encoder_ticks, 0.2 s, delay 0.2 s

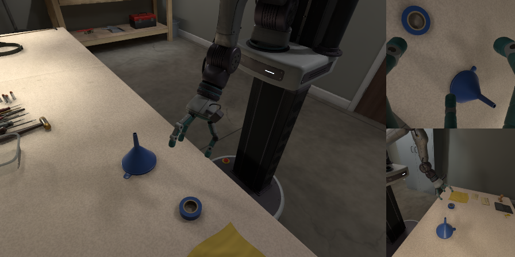R joints -15 51 124 -31 70, 479 117 920, 56 15 -81, 52 -83 20, 97, tips 0 -56 123, 48 28 124, -48 28 124. Torso joints 713. Camera 735 445 1304, -50 -60 -62, -79 61 4
1872,2625,3463,1697,2840,97,0,-56,123,48,28,124,-48,28,124,713

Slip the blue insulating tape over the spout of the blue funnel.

1804,2820,3248,1718,2755,98,0,-56,123,48,28,123,-48,28,123,713
